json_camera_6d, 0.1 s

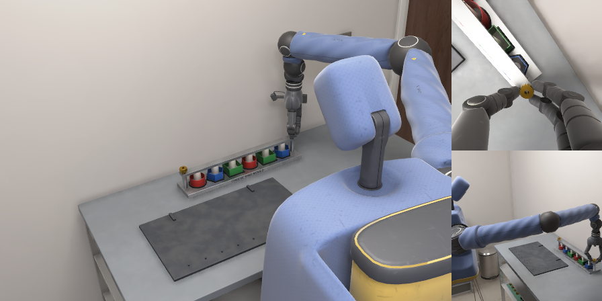R 258 -76 1934, 5 86 50, 23 -50 84, 18, tips 0 -24 176, 15 18 179, -15 15 179. Base. Camera 1822, -6 -86 -50
{"arm": {"position": [0.258, -0.076, 1.934], "rotation": [-0.973, -0.074, 0.219, 0.226, -0.497, 0.838], "gripper": 0.018, "thumb": [0.000, -0.024, 0.176], "index": [0.015, 0.018, 0.179], "middle": [-0.015, 0.015, 0.179]}, "base": [0.000, 0.000, 0.000]}

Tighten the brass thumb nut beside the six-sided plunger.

{"arm": {"position": [0.260, -0.078, 1.932], "rotation": [-0.988, -0.035, 0.152, 0.149, -0.500, 0.853], "gripper": 0.024, "thumb": [0.000, -0.027, 0.176], "index": [0.015, 0.022, 0.179], "middle": [-0.015, 0.019, 0.179]}, "base": [0.000, 0.000, 0.000]}
